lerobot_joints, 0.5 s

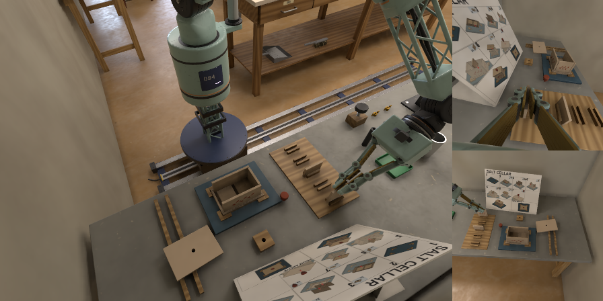R joints -22 65 71 131 -75 -42, 929 102 896, 1 -78 -63, -100 -1 -1, 7. Torso joints 155. Camera 1120 -336 1575, -57 21 -79, 43 90 -7
{"j1.pos": -22.2, "j2.pos": 65.2, "j3.pos": 70.7, "j4.pos": 131.5, "j5.pos": -75.5, "j6.pos": -41.5, "grip.pos": 4, "t1.pos": 155.0}

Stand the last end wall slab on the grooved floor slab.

{"j1.pos": -22.2, "j2.pos": 63.5, "j3.pos": 70.9, "j4.pos": 131.9, "j5.pos": -76.6, "j6.pos": -42.7, "grip.pos": 0, "t1.pos": 155.0}
